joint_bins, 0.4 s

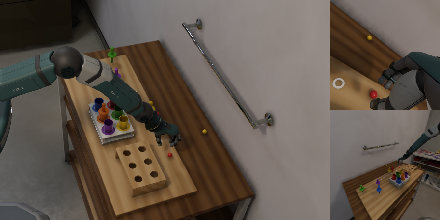R joints -7 59 82 3 0, 727 101 889, -1 0 -100, 99 12 -1, 30, tips 15 24 125, 23 69 126, 6 69 126. Torso joints 724. Base. Camera 488 -1052 2302, 13 68 -72, 99 -7 10

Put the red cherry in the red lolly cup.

130 144 108 131 127 81 128 128 128 128 128 128 128 128 128 128 128 128 128
